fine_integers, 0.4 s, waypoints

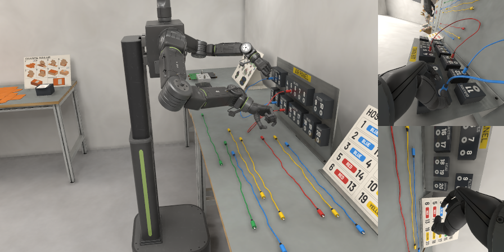R 434 -407 174, 30 -67 -68, 93 35 7, 13, tips 14 21 91, 14 57 92, 6 37 62, -8 34 55, -17 33 50. L 618 190 222, 58 -5 -81, -1 100 -7, 13, tips 14 -21 90, 14 -58 92, 6 -37 62, -8 -34 55, -19 -33 54. Base. Camera 17 -1562 687, 7 92 -38, 99 -10 -5
43402,-40696,17351,13812,19315,-5221,1325,1448,2135,9069,1446,5736,9167,551,3703,6250,-802,3429,5541,-1749,3262,4966,61788,19002,22238,-390,25204,-820,1316,1382,-2137,9034,1436,-5761,9195,561,-3666,6170,-808,-3361,5479,-1857,-3263,5361,0,0,0

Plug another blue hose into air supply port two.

43159,-40265,16608,14128,19121,-5371,1343,1439,2132,9069,1397,5815,9124,553,3703,6258,-805,3435,5545,-1727,3256,4965,51887,22198,22923,-2717,24931,202,1335,1399,-2067,9041,1434,-5754,9198,562,-3667,6224,-808,-3357,5511,-1772,-3262,5161,-16,4,3
